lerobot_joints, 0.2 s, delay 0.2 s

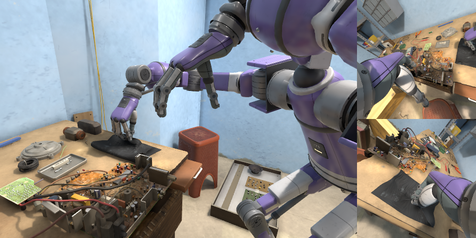R joints 119 61 -69 93 93 -68 -15, 608 -255 37, -4 -4 -100, 70 71 -5, 0, tips 16 38 125, 22 48 125, 4 47 125, -13 47 122. L joints 156 31 -75 113 83 -102 80, 505 43 232, 0 0 -100, -100 0 0, 96, tips 15 12 123, 21 -106 124, 4 -106 125, -13 -107 122. Torso joints 169. Camera 649 414 353, -29 -89 -35, -95 31 2
{"right_j1.pos": 119.3, "right_j2.pos": 60.7, "right_j3.pos": -68.7, "right_j4.pos": 93.0, "right_j5.pos": 93.2, "right_j6.pos": -68.1, "right_j7.pos": -15.4, "right_grip.pos": 0, "right_thumb_x.pos": 16.2, "right_thumb_y.pos": 38.3, "right_thumb_z.pos": 125.0, "right_index_x.pos": 22.4, "right_index_y.pos": 48.2, "right_index_z.pos": 125.0, "right_middle_x.pos": 4.3, "right_middle_y.pos": 46.9, "right_middle_z.pos": 125.1, "right_ring_x.pos": -12.7, "right_ring_y.pos": 47.2, "right_ring_z.pos": 121.7, "left_j1.pos": 155.5, "left_j2.pos": 31.2, "left_j3.pos": -74.5, "left_j4.pos": 113.3, "left_j5.pos": 83.1, "left_j6.pos": -102.3, "left_j7.pos": 79.9, "left_grip.pos": 100, "left_thumb_x.pos": 15.1, "left_thumb_y.pos": 12.0, "left_thumb_z.pos": 123.1, "left_index_x.pos": 21.1, "left_index_y.pos": -105.7, "left_index_z.pos": 124.2, "left_middle_x.pos": 4.0, "left_middle_y.pos": -106.2, "left_middle_z.pos": 125.3, "left_ring_x.pos": -12.5, "left_ring_y.pos": -106.9, "left_ring_z.pos": 121.6, "t1.pos": 169.3}

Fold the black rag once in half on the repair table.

{"right_j1.pos": 119.7, "right_j2.pos": 60.0, "right_j3.pos": -68.4, "right_j4.pos": 90.5, "right_j5.pos": 93.8, "right_j6.pos": -68.8, "right_j7.pos": -17.2, "right_grip.pos": 0, "right_thumb_x.pos": 17.4, "right_thumb_y.pos": 58.6, "right_thumb_z.pos": 117.3, "right_index_x.pos": 19.6, "right_index_y.pos": 37.3, "right_index_z.pos": 120.3, "right_middle_x.pos": 4.7, "right_middle_y.pos": 42.0, "right_middle_z.pos": 122.3, "right_ring_x.pos": -12.6, "right_ring_y.pos": 47.6, "right_ring_z.pos": 121.7, "left_j1.pos": 155.5, "left_j2.pos": 31.2, "left_j3.pos": -74.5, "left_j4.pos": 113.3, "left_j5.pos": 83.1, "left_j6.pos": -102.3, "left_j7.pos": 79.9, "left_grip.pos": 100, "left_thumb_x.pos": 15.1, "left_thumb_y.pos": 12.0, "left_thumb_z.pos": 123.1, "left_index_x.pos": 21.1, "left_index_y.pos": -105.7, "left_index_z.pos": 124.2, "left_middle_x.pos": 4.0, "left_middle_y.pos": -106.2, "left_middle_z.pos": 125.3, "left_ring_x.pos": -12.5, "left_ring_y.pos": -106.9, "left_ring_z.pos": 121.6, "t1.pos": 169.3}
